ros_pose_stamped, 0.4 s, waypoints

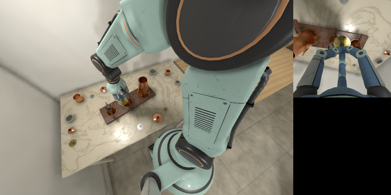R 360 190 216, -1 0 -100, 16 99 0, 2, tips 0 -9 146, 8 4 146, -8 5 146. Base. Camera 30 181 701, 47 -22 -86, -42 -91 0
pose: {position: {x: 0.3603, y: 0.1904, z: 0.2156}, orientation: {x: -0.082, y: -0.997, z: -0.002, w: 0.005}}
gripper: {position: 0.0016}
thumb: {thumb_x: 0.0000, thumb_y: -0.0086, thumb_z: 0.1458}
index: {index_x: 0.0075, index_y: 0.0039, index_z: 0.1464}
middle: {middle_x: -0.0081, middle_y: 0.0047, middle_z: 0.1463}
base: {forward: 0.0000, left: 0.0000, turn_left: 0.000}

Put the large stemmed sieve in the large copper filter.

pose: {position: {x: 0.4246, y: 0.0685, z: 0.2577}, orientation: {x: -0.082, y: -0.997, z: 0.001, w: 0.004}}
gripper: {position: 0.0000}
thumb: {thumb_x: 0.0000, thumb_y: -0.0032, thumb_z: 0.1428}
index: {index_x: -0.0005, index_y: -0.0004, index_z: 0.1415}
middle: {middle_x: 0.0001, middle_y: 0.0001, middle_z: 0.1414}
base: {forward: -0.0002, left: 0.0002, turn_left: 0.000}
